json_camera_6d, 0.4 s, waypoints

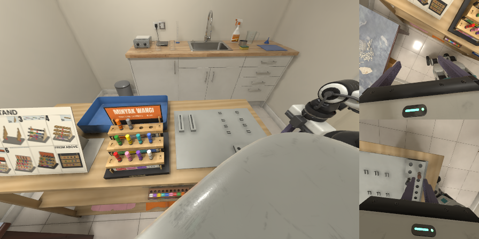R 446 105 519, 0 71 71, 6 71 -70, 28. L -450 189 143, 0 71 71, 80 -43 43, 128. Base. Head -37 45. Camera 559, 0 -71 -71
{"right": {"position": [0.446, 0.105, 0.519], "rotation": [0.998, -0.044, 0.046, 0.064, 0.707, -0.705], "gripper": 0.028}, "left": {"position": [-0.450, 0.189, 0.143], "rotation": [-0.603, -0.564, 0.564, 0.797, -0.428, 0.426], "gripper": 0.128}, "base": [0.000, 0.000, 0.000], "head": [-0.647, 0.786]}

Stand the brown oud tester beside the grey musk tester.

{"right": {"position": [0.452, 0.140, 0.555], "rotation": [0.998, -0.045, 0.046, 0.064, 0.706, -0.705], "gripper": 0.028}, "left": {"position": [-0.450, 0.189, 0.143], "rotation": [-0.603, -0.564, 0.564, 0.797, -0.427, 0.426], "gripper": 0.128}, "base": [0.000, 0.000, 0.000], "head": [-0.646, 0.786]}
